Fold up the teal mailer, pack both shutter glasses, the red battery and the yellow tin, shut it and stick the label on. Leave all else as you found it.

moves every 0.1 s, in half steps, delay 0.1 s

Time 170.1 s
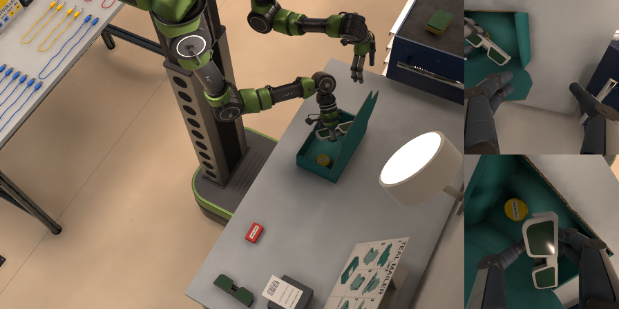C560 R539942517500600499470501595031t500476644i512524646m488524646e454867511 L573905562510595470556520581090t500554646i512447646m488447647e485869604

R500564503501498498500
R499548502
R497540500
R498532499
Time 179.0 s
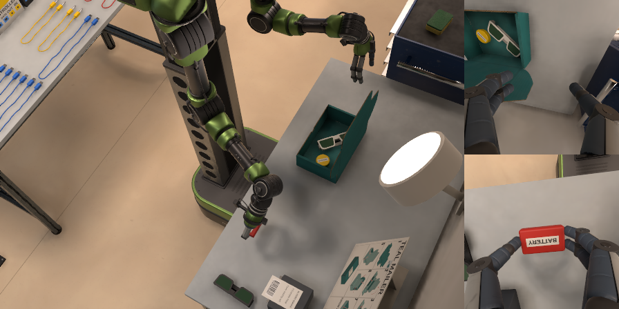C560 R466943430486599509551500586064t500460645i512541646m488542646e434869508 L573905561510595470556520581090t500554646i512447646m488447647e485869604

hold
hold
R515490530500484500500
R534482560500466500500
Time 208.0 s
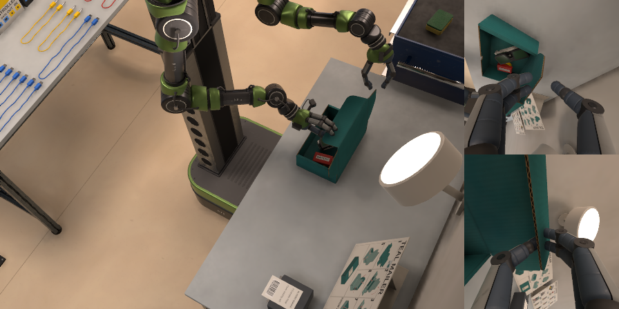C560 R539908498585497448498400501000t500494643i512510645m488510645e409867520 L582905545494587451600501491030t500524646i512477646m488477647e492869613

R508530493t500517490i500481491m500481491
R496502499504500508500
R482470506513502526500
R480448509521500537500
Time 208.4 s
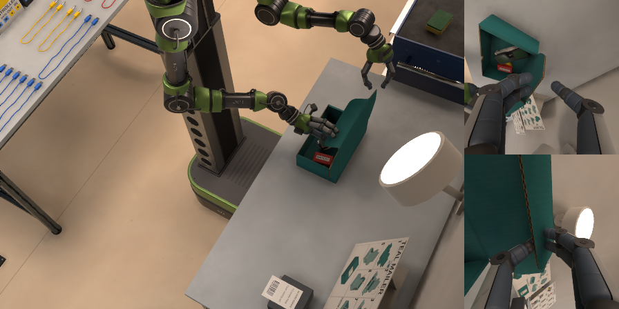C560 R539908498585497448498400502000t500493643i512510645m488509645e409867520 L582905545494587451600501491030t500524646i512477646m488477647e492869613

R485440509524500540500
R491456505519498528500
R495476503510498516500
hold
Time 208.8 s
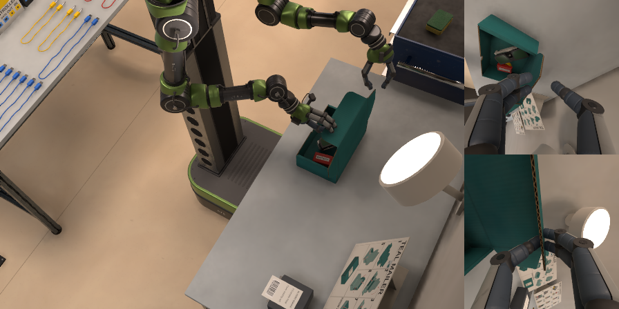C560 R538901499584518449515402491000t500495642i512509645m488509645e407867520 L582905545494587451600501491030t500524646i512477646m488477647e492869613

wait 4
R499500502
hold
hold
R498500503t500508496i500490496m500491496
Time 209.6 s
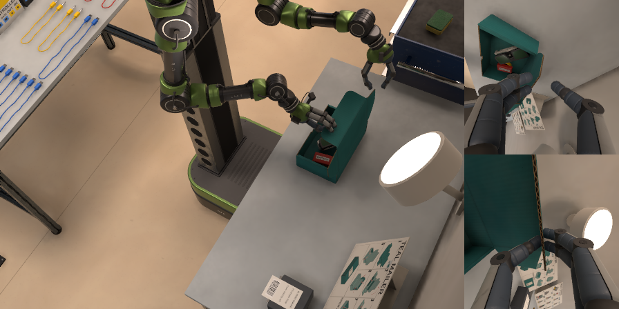C560 R538901499584519449516402490000t500494642i512509645m488509645e407867521 L582905545494587451600501491030t500524646i512477646m488477647e492869613

Rt500499500i500499500m500499500
R496500505t500498500i500501500m500501500
R496498505t500498500i500503500m500502500
R496498505t500497500i500503500m500503500
R491496505t500490501i500509500m500509500
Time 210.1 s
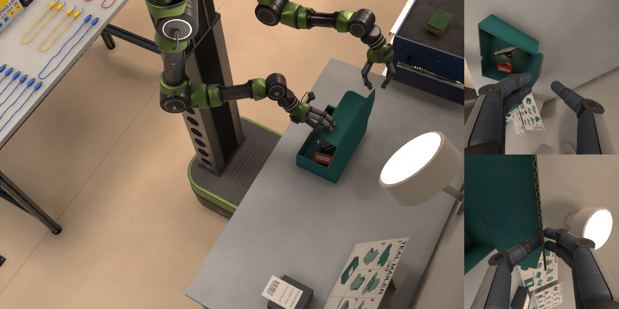C560 R537901500584519449516402490003t500492642i512512645m488512645e407867520 L582905545494587451600501491030t500524646i512477646m488477647e492869613

R465492518499498502500t500487502i500510500m500513500
R439486525495494503500t500488503i500509501m500511501
R432486505480476509500m500505501
R444488474465458515500t500496501
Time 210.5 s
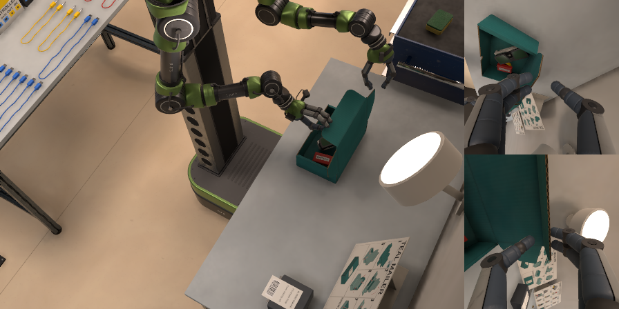C560 R530899502586519453519402495028t500478645i512522646m488524646e400865519 L582905545494587451600501491030t500524646i512477646m488477647e492869613

R457490445454446519500
R464492436451442523500
R466492434450440524500t500499500
R467492435447440524500
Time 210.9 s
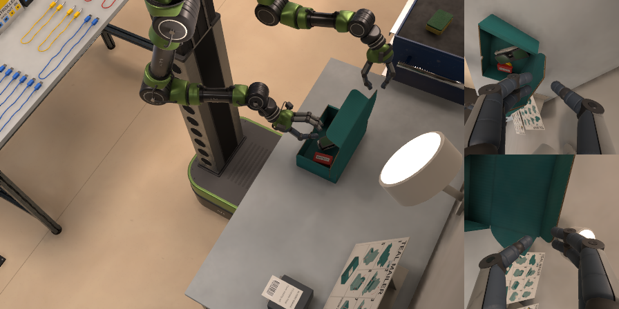C560 R524898493595521477527408528030t500476645i512523647m488523646e392861530 L582905545494587451600501491030t500524646i512477646m488477647e492869613

R467492435447440524500
R467492435447440524500
R467490435447438524500
R469492437447438524500
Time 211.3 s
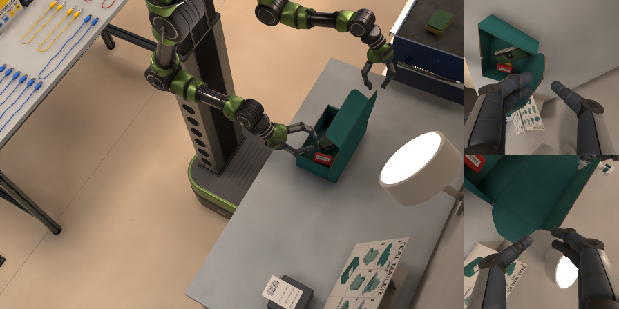C560 R518897483594533504523426563030t500476645i512523647m488523646e400862543 L582905545494587451600501491030t500524646i512477646m488477647e492869613

R483496441447438524500
R498502448449440526500
R518510458449440526500
R533514465449440526500
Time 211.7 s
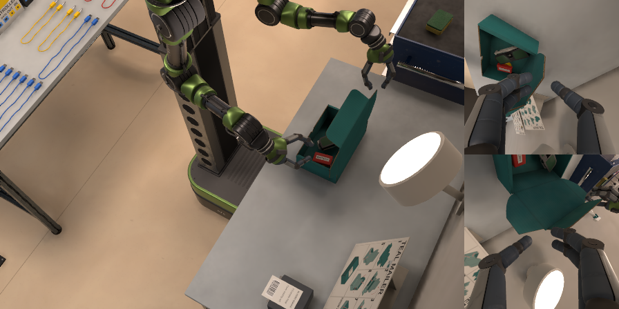C560 R517897474583550524505450587030t500476645i512523647m488523646e413866539 L582905545494587451600501491030t500524646i512477646m488477647e492869613

R545516469447438524500
R548518472447438524500 L499498502
R550518473449438526500
R550518473449440526500
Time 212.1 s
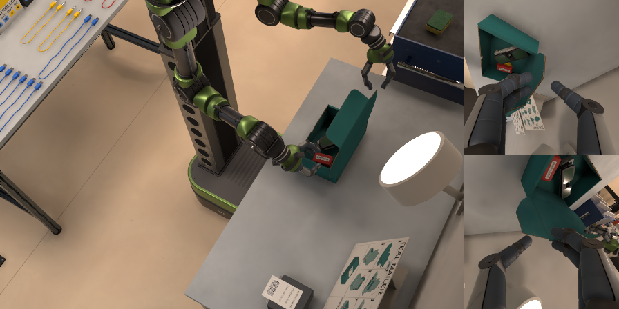C560 R524901469566567532480474595030t500476645i512523647m488523646e421868530 L582905545494587451600501491030t500524646i512477646m488477647e492869613

R550516473450440524500
R547516476451444523500
R532510482465460515500
hold
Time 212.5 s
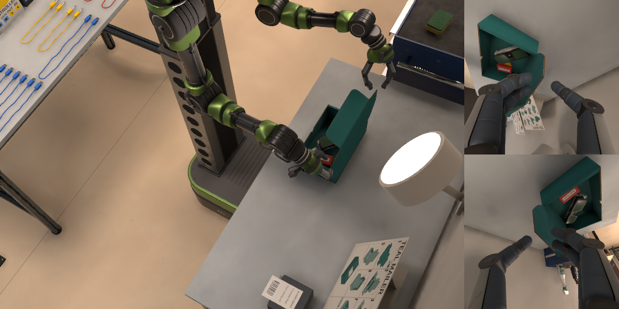C560 R532904464543586529448497586030t500476645i512523647m488523646e433869518 L582905545494587451600501491030t500524646i512477646m488477647e492869613

hold
hold
hold
R499500502
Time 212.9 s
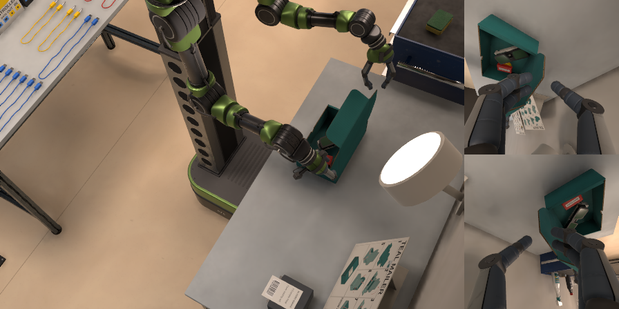C560 R533905464541587528446499584030t500476645i512523647m488523646e434869517 L582905545494587451600501491030t500524646i512477646m488477647e492869613

R503510505498500499500t500505500i500495500m500496500 L498508496498500499500t500495500i500504501m500506500
R507526513498500496500 L493524489498500496500
R511540519497500495500t500505500i500495500m500496500 L488540483497500495500t500494500i500505500m500506500
R510548523496500492500t500505500i500495500m500496500 L485548480496500492500t500494500i500506500m500506500
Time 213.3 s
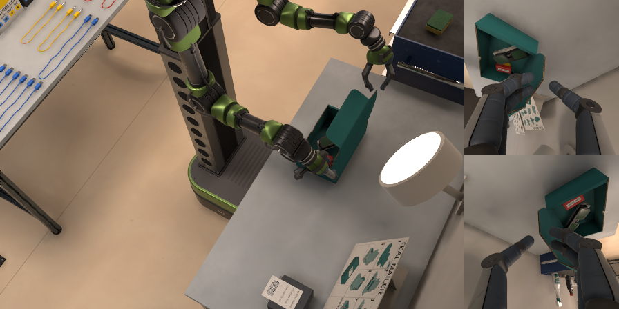C560 R534908465542587527446500584022t500481645i512519647m488520646e433869518 L582908544496587450600500491021t500519646i512481647m488482647e490869614

R508540519496500492500t500505500i500495500m500496500 L485540483495500493500t500494500i500506500m500506500
R503524515t500505500i500495500m500496500 L489524491497498495500t500494500i500506500m500506500
R499508507498502496500t500505500i500495500m500496500 L493510497t500494500i500506500m500506500
R495502506498504499500t500505500i500495500m500496500 L494502501498496499500t500494500i500506500m500506500
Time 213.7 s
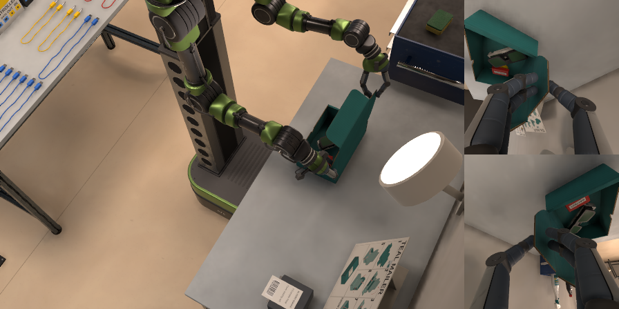C560 R535913468545586525446504584011t500486645i512513647m488516646e431869520 L580913541499586449600496491008t500513646i512487647m488488647e488869615

R493500505500504500500t500505500i500495500m500496500 L493500502t500500499i500506499m500501499
R493500505500504500500t500499500i500495500m500495500 L492500504500496500500i500506499
R495498503t500499500i500495500m500495500 L492500504t500492497i500504498m500507497
R495498503500504500500t500502500i500499500m500499500 L492500504500496500500t500481492i500510495m500515495
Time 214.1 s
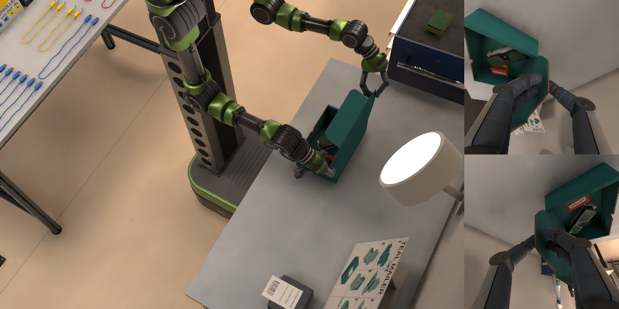C560 R535914468546585524448504585005t500487646i512507647m488512647e430869521 L579913542500586448600496493004t500512645i512494646m488489647e487869615

R495498503t500514494i500493496m500494497 Lt500473486i500516491m500522491
R492500504t500524488i500486492m500486493 L493498502500496500500t500473485i500517491m500525488
R486500514501510498500t500527483i500482489m500479489 L483500505498490499500t500475485m500525487
R473502530500522497500t500524485i500483491 L463502508497478498500i500517491
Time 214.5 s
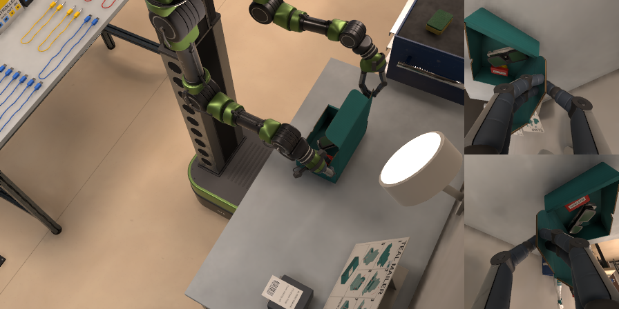C560 R534914469546586523450504587000t500492644i512504645m488511646e429869522 L578914542501585448600496496000t500508645i512496645m488490647e486869616

R466502542499534494500m500479490 L448502510495466496500
R470502548498542493500t500523486 L442504505495458496500m500524488
R477502548499546492500m500482491 L447504499493454497500
R485504547500548490500 L452504493493452497500i500518490m500520489
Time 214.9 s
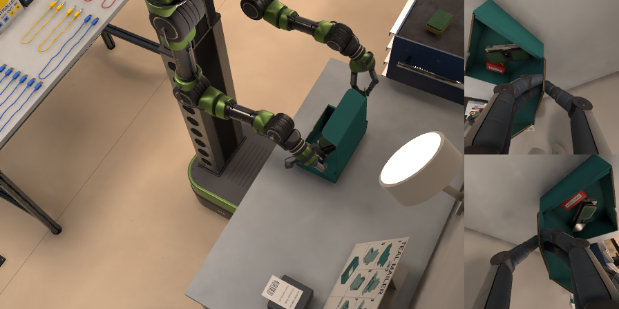C560 R529914475552584512470505595000t500493644i512505645m488508645e419868527 L570914544514584448598495518000t500508644i512495645m488493646e477868623

R489506545500548490500i500480489m500485492 L456506488491452495500
R495506545500548487500 L457506483489452494500i500521489m500518491
R494506546500548484500 L458508482486452492500
R494508546497546482500 L458508482486454489500
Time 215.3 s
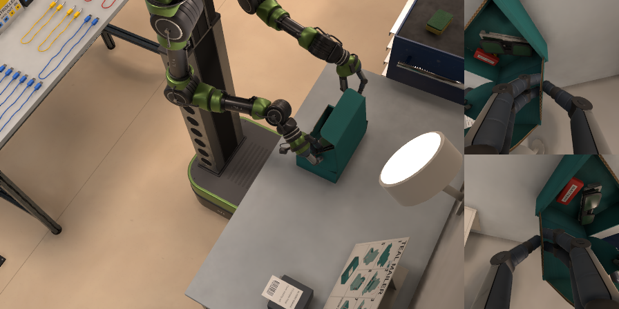C560 R527916482559581496499506600000t500493644i512507646m488506644e412867527 L563915542531581450589494545000t500508644i512493646m488495646e476868629

R494512546496544479500i500477488m500488494 L457512483483456486500t500476486i500523487m500516491
R494514546494542475500 L457516483481458485500
R490520541491534470500 L458522489478466480500
R483530535485520465500 L460530499475480470500i500525486m500514492
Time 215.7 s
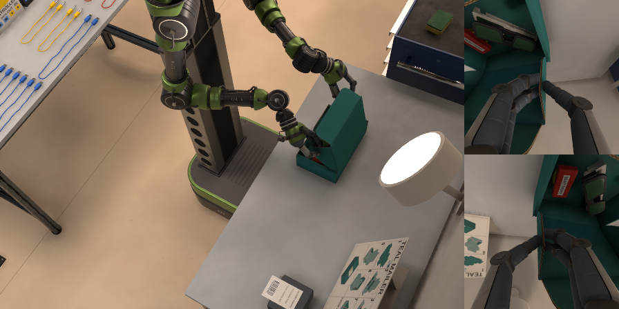C560 R526918489565572477526507596000t500492644i512508646m488505644e409867523 L557918540550572452574493567000t500508644i512492646m488496645e479867632

R475538528478508460500i500475486m500491495 L461538510474492462500
R470544528475500457500 L463544514475500457500
R470548525474498456500 L466548514475502457500
R473550522474496456500 L469550513474502456500
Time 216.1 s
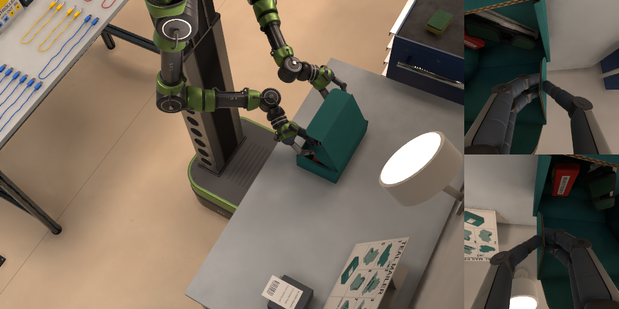C560 R521924492579552466533513594000t500492644i512508646m488504644e404866519 L552924542566552446568487572000t500508644i512492646m488496645e480867637

R478550518474496459500 L474548510475502457500
R485544516477496464500 L479544507479504463500i500526485m500513493
R489540514481496469500 L482538503482504468500
R490536513481498472500 L485536503484502472500
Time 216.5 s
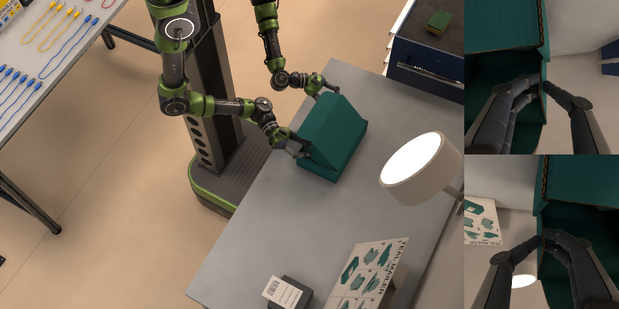C560 R518932494588528461535518592000t500492644i512508646m488504644e408867517 L548932544575528440565482574000t500508644i512492646m488496645e484868633

R494528511485498478500 L487528500487502477500
R497516507t500523487i500474485m500492496 L491516498492502484500
R501506506 Li500527484m500512494
hold
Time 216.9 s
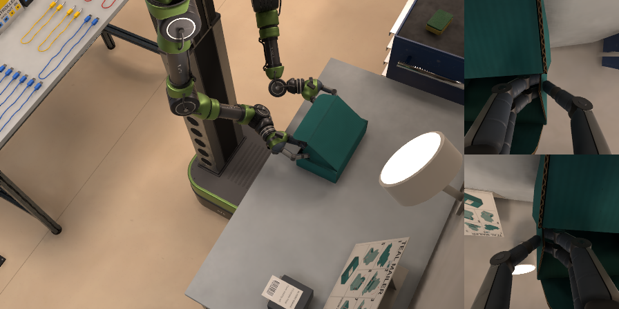C560 R517935495590517460537519591000t500492644i512508646m488505644e414868518 L547935545577517439564481575000t500508644i512492646m488496645e485868627

hold
hold
Lt500487494i500515493m500506497
Lt500499500i500501500m500500499
L495498496t500501500i500499500m500498500
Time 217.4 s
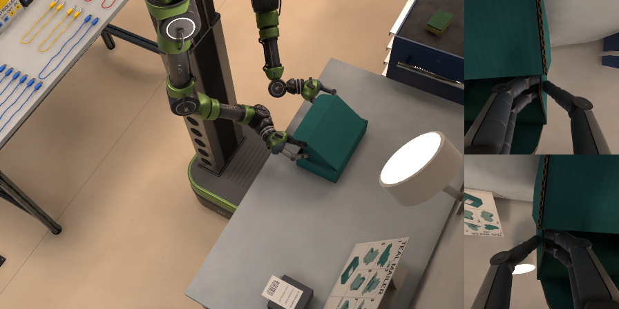C560 R517935495590517460537519591000t500492644i512508646m488505644e414868518 L547935545577517439564481575000t500509645i512492646m488496645e485869626

Ri500473484 L496498499t500502500i500497500m500497500
R500500503 Lt500502499i500497499m500496500
L493496505t500507500i500492500m500489501
L475492518t500517499i500484500m500481501
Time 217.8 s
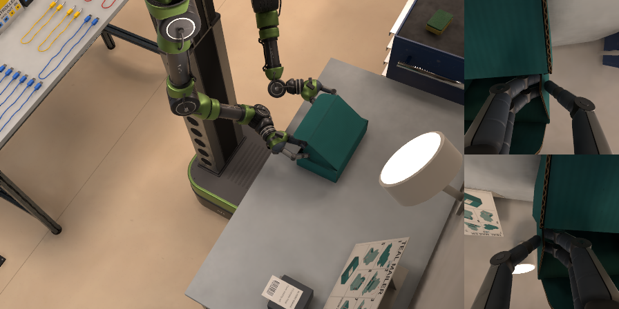C560 R517935495590517460536519591000t500492644i512508646m488505644e414868518 L547935545577517438564480574005t500513645i512489646m488493645e485868627

L456488539500502503500t500528498i500478500m500475501
L462478567503508512500t500532498i500474500m500473501
Ri500472483m500493497 L485466583507516523500t500520500i500479500m500477500
L515458574511522532500t500508501
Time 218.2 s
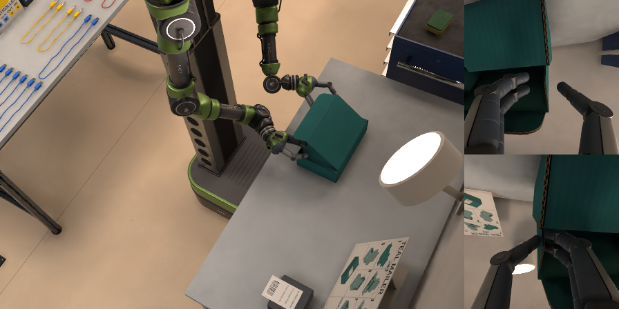C560 R517935495590517460536519591000t500492644i512508646m488505644e414868518 L541933552575520437566482572062t500544644i512464647m488466647e485866641

L533454552511522534500
L545454531511522534500i500497500
L548456520511522534500
L547456512511520532500m500499500
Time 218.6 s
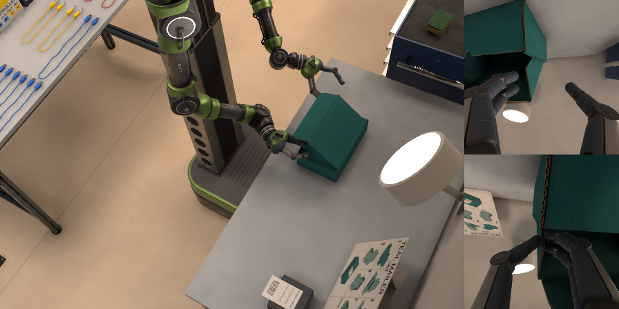C560 R517935496590517460536520591000t500492644i512508646m488505644e414868518 L547926560560539430578492562075t500547645i512455647m488455646e466859653

L541458500509520530500
L538460487509518527500
L539462477509518527500
Rt500522488i500471482 L539462470509518527500
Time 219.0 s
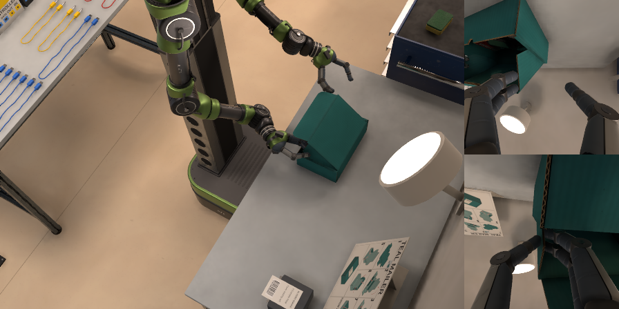C560 R517935496590517461536519591000t500492644i512508646m488505645e415868518 L553920560544553428584504554075t500547645i512455647m488455646e454859643

L539462464510520529500
L538462456512522533500
L538460449513526538500
L532472428513528541500
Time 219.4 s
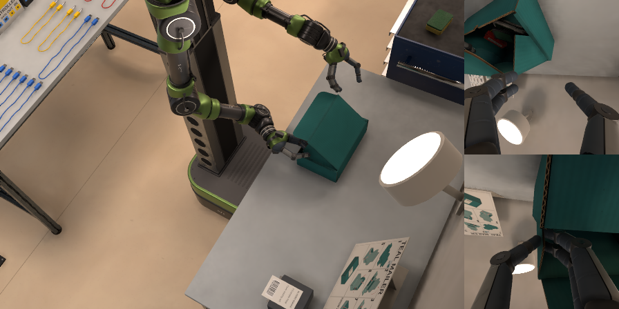C560 R517935496590517460536519591000t500492644i512508646m488505645e414868518 L560914554526564427588515545075t500547645i512455647m488455646e461864632

L521490407513528541500
L510508388513528541500
Ri500471481m500493497 L505516381515526542500
L504522380515526542500
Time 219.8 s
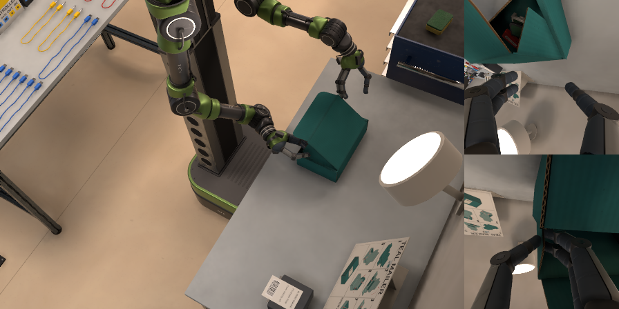C560 R517935496590517460536519591000t500492644i512508646m488505645e414868518 L563913538498572431588534533075t500547645i512455647m488455646e481869620

L501528380516524541500
L494542380514524540500
L484556382514524540500
L477568384514524540500
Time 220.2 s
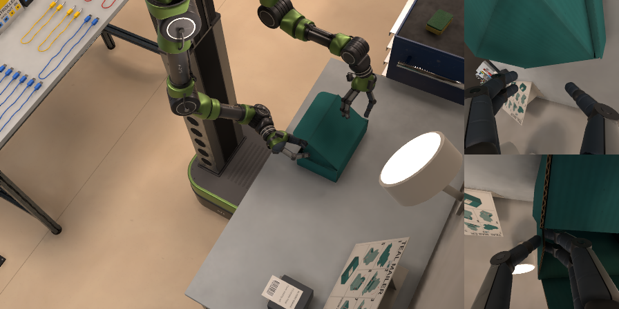C560 R517935495590517460536519591000t500493644i512508646m488505645e414868518 L562919518471574440582552524075t500547645i512455647m488455646e502867602

L476570389513524538500
Ri500470480m500494497 L477562420510518529500
L477550461
L477542497
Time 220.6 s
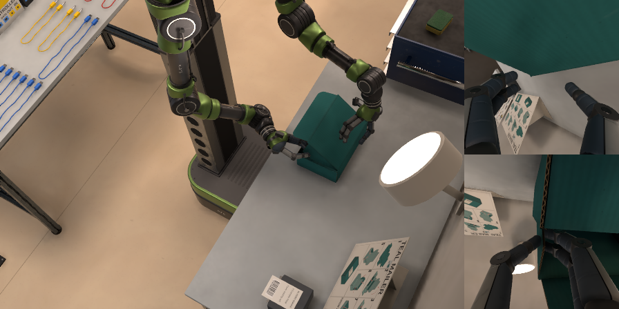C560 R517935495590517460536519591000t500493644i512508646m488505645e414868518 L558931501448570450572567519075t500547645i512455647m488455646e516859585

L478536511
L483526512
L491514508500500500500
hold
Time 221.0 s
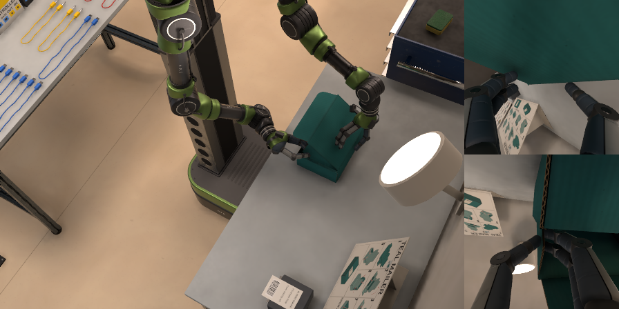C560 R517935495590517460536519591000t500492644i512508646m488505645e414868518 L555936502448569451572567519075t500547645i512454646m488455646e515860586

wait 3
Rt500514493i500479488m500496498 Li500502500
R499500502t500503499i500495498m500499500
R496500502t500499500i500501500m500501500
Rt500498500i500502500m500502500 Li500502501
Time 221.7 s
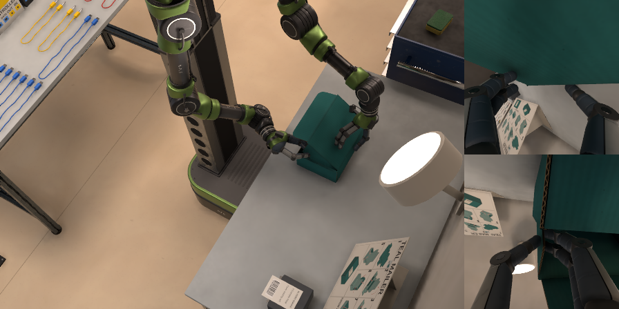C560 R517935495590517460536519591000t500492644i512509646m488506645e414868518 L555936502447569451571568519076t500547645i512454646m488455646e515859586

R496498502t500497500i500503500m500504500
R492496504t500495500i500504500m500506500 Li500503501
R466492517t500492501i500507500m500508501
R438488527i500505500m500508501
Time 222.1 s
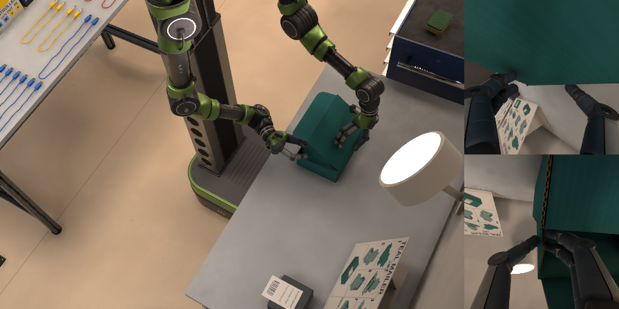C560 R516935496590517460536520591007t500487644i512513646m488510645e413868517 L555936502447569451571568519076t500547645i512453647m488455646e515859586

R432484525495492506500m500506501 Li500504500
R442484515489484514500t500498501
R457486506482478519500 Li500504500
R462488503480474522500t500499500 Li500504500
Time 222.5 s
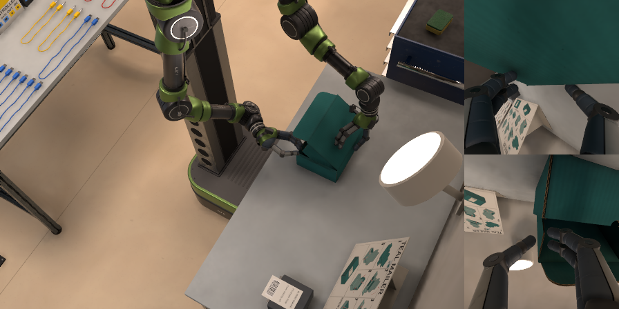C560 R506933499591520464530525592018t500482645i512517646m488517646e403865511 L555936502447569451571568519076t500547645i512454647m488455646e515859586

R463488504480474522500
R465488503483476522500
R475490503488484516500
hold
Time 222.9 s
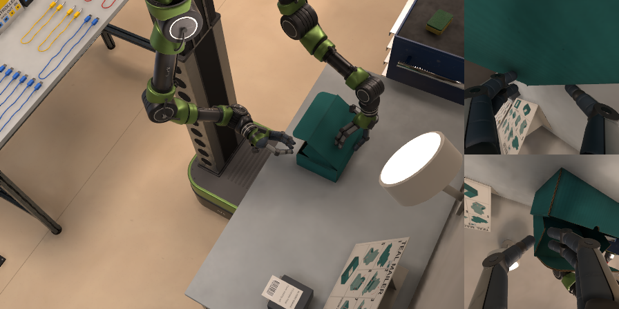C560 R500931500592530475513538592019t500481645i512517646m488517646e392861508 L555936502447569451571568519076t500547645i512454647m488455646e515859586

Li500504500
Li500504500
hold
Li500505500
R496476512t500504500i500496500m500496500
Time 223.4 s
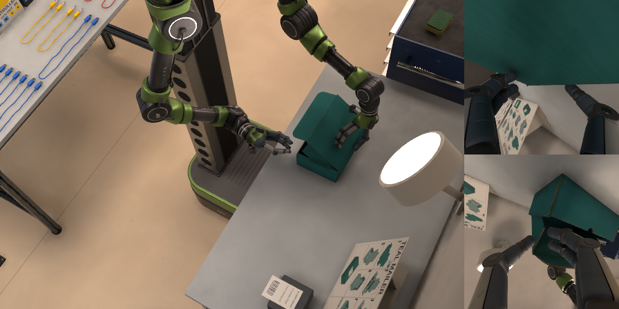C560 R499931500592531476510540591019t500481645i512517646m488517646e392861508 L555936502447569451571568519076t500547645i512454646m488455646e515859586

R490434525
R497404549t500504500
R514404572t500504500i500496500m500496500 L499502504
R539426592t500504500i500496500m500496500
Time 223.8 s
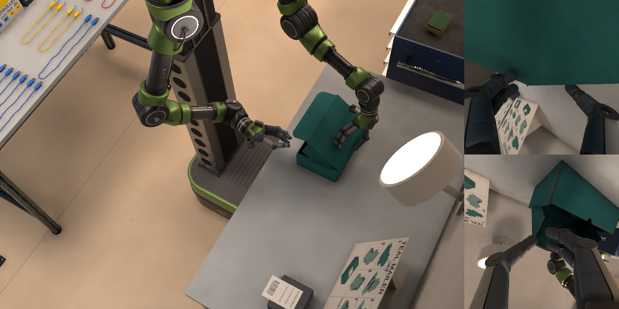C560 R499920505592531476510540591012t500485645i512514646m488514646e391858497 L555936502447569451571568519075t500547645i512454646m488455646e515859586

R563454604t500504500i500496500 Li500505500
R580478608t500504500i500496500m500496500 L499502507
R591496604t500504500i500496500m500496500 L499502507
R580520582t500504500i500496500m500496500
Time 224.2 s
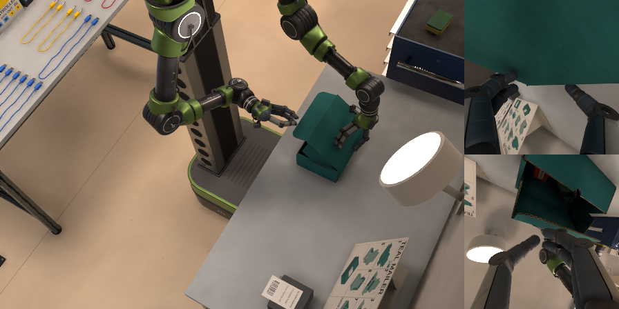C560 R510913521592531476510540591002t500490645i512509646m488510646e406864501 L555937502447569451571568519075t500547645i512454646m488455646e515859586

R554548548t500504500i500496500m500496500 Li500505501
R530566514t500502500i500499500m500499500 Li500505501
R522568492t500510495i500493497m500492497 L498502503500502497500
R527558483t500519489i500486493m500485493 L498500503501502496500
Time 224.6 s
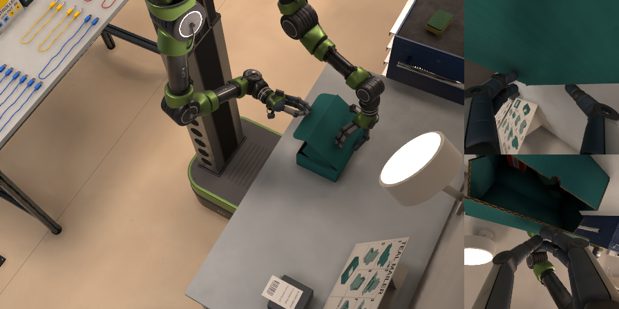C560 R519921529592531476510540591000t500494645i512505646m488506646e415867510 L555937502447569451571568519075t500547645i512455647m488455646e515860586

R529546482t500525484i500481490m500480489 L498500503501504496500
R527536483t500517490i500486493m500486493
R525526484t500510495i500492496m500492496 L498502503502502497500
R524522486t500503499i500497499m500498499 L498502503502502497500i500502499
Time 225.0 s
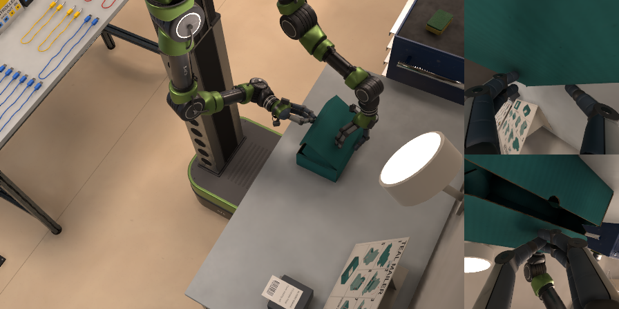C560 R523928526592531476510540591000t500499642i512502644m488502645e417868513 L555937502448570452573566518074t500547645i512457647m488455646e515860586

R524518486t500497501i500502501m500502501 L497500500501502496500i500501499
R519516489t500497501i500503501m500502501 L497500500
R512510492t500506496i500494497m500494497
Rt500516490i500485492m500485492 L496502502501502498500i500499500
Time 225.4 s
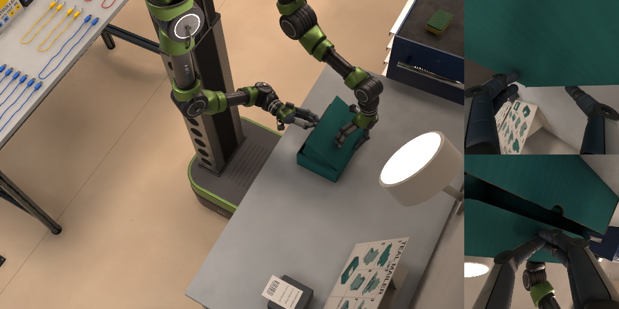C560 R527932524592531476510540591000t500497643i512505646m488505646e420869517 L555937502448571453574565518074t500547645i512457646m488455646e514860586

Rt500521486i500481490m500481490
hold
Rt500518489 Li500499500
Li500499501
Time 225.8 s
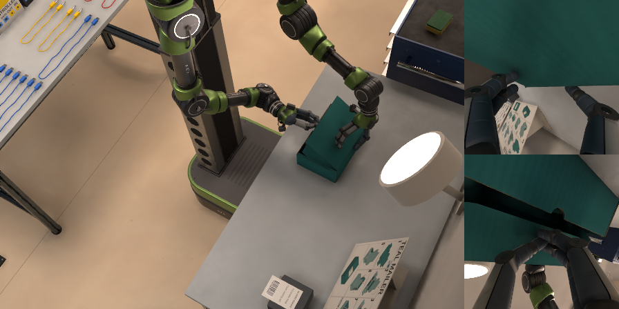C560 R528932523592531477510540591000t500501641i512502644m488503644e420869517 L555937502448572453574565518074t500547645i512456646m488455646e514860586

R497502500 L493504502503504493500
R493510505500502500500 L489506501508514481500i500498501
R485516509500504500500t500515491i500486493m500486493 L486510502511520473500
R476516514t500509494i500491495m500490495 L483512502511520470500
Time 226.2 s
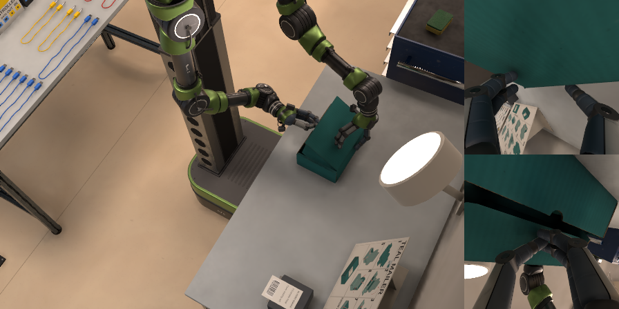C560 R527934524592531476510540591000t500501641i512502644m488502644e421869517 L555937502452577458580559516076t500547645i512453646m488455646e513860585

R461512517t500503498i500496498m500495498 L483514505510516472500
R443504521t500497501i500501500m500500501 L485512503508514473500i500505501
R425494507t500494502i500503501m500503501 L485514503508512473500i500505501
R417484479i500503501 L488512503508510473500i500506501
